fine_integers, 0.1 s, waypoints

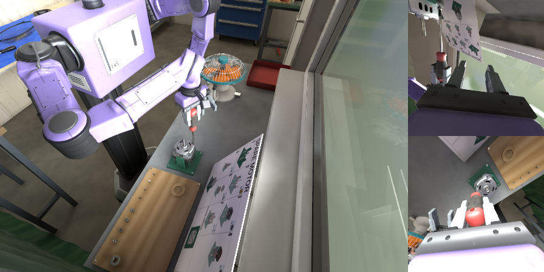R 442 -60 229, 0 0 -100, -35 -94 0, 33. L 445 68 175, 80 -60 -6, 60 80 -1, 46. Base. Camera 721 -513 755, -29 58 -76, 89 46 1
44217,-6026,22896,-30904,5511,3,3318,44471,6794,17462,5139,15725,-4958,4623,0,0,0

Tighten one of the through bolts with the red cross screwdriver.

44325,-5914,22881,-27835,14539,56,37,44488,6783,17455,5191,15724,-4935,4623,8,1,-2
